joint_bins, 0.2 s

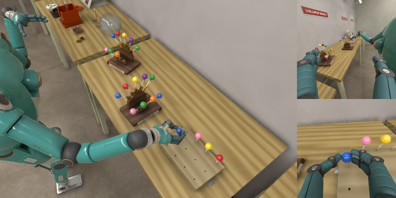R joints 48 35 31 76 42 -68 60, 684 -495 938, 85 12 -52, 13 -99 -1, 23, tips 0 -21 145, 12 19 147, -12 19 147. L joints 17 29 81 130 -47 107 -119, 231 354 1115, 53 -85 -7, -84 -51 -18, 126, tips 0 75 145, 12 -74 147, -12 -74 147. Torso joints 448. Base. Camera 368 -861 1690, 28 59 -76, 90 -43 0

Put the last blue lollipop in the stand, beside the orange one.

133 132 127 133 127 119 135 13 128 129 127 128 127 127 128 127 127 128 128 128 128 128 128 128 255 128 128 128 128 128 128 128 128 128 128 128 128 128
